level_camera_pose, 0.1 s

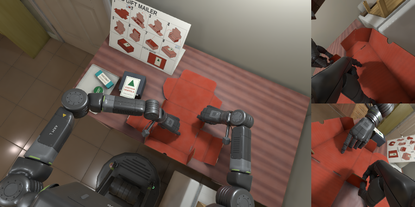R 256 929 190, 2 100 2, -90 1 44, 0, tips 18 37 106, 19 51 108, 7 45 63, -10 43 56, -22 41 51. L 82 967 151, 2 100 3, -90 1 44, 70, tips 15 12 122, 15 -103 124, 6 -43 74, -10 -40 66, -21 -39 60. Base. Camera 1870, 1 96 29, 100 -1 0
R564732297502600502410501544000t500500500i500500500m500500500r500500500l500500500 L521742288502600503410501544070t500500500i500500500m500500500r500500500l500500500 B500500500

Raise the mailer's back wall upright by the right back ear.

R563731295508598517410500544000t503523484i505479481l501500500 L520744288501600504410499544055t499496501i501511503l501500500
